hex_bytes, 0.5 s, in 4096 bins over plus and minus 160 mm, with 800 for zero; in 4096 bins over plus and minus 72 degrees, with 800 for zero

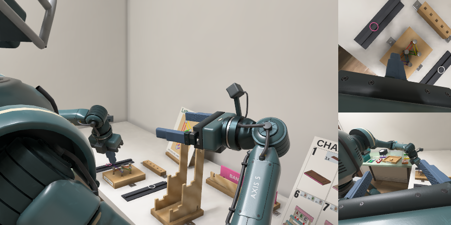R 25 190 631, -82 7 56, 56 -9 83, 110. L -197 452 1013, 17 91 39, 92 -1 -38, 0. Base. Camera 530, 1 25 97, 100 -3 0

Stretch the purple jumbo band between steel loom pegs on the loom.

8008008008008008000007F37A583E800800800FFF800800800
